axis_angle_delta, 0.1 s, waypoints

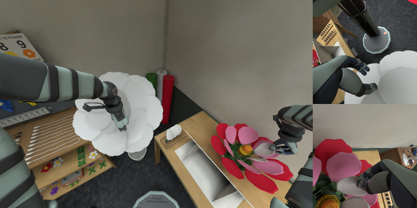R 373 -597 274, 4 26 -97, -47 -85 -24, 0, tips 12 33 104, 20 41 105, 5 44 105, -8 37 47. L 421 193 398, 39 32 -86, 62 60 51, 31, tips 13 -18 104, 20 -61 106, 5 -61 105, -8 -34 55. Base. Camera 136 1 826, 71 3 -71, 3 -100 0

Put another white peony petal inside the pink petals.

right position: 0.0 0.0 -1.5; rotation: -0.05 -1.00 0.07 0.6; thumb: 0.2 1.3 -0.5; index: -0.2 -0.5 -0.2; middle: 0.0 -0.5 -0.3; ring: 0.0 0.0 0.0
left position: 0.0 0.1 0.0; gripper: 3.1; thumb: 0.0 0.1 0.0; index: 0.0 0.0 0.0; middle: 0.0 0.0 0.0; ring: 0.0 0.0 0.0
base: -0.1 -0.1 0.0
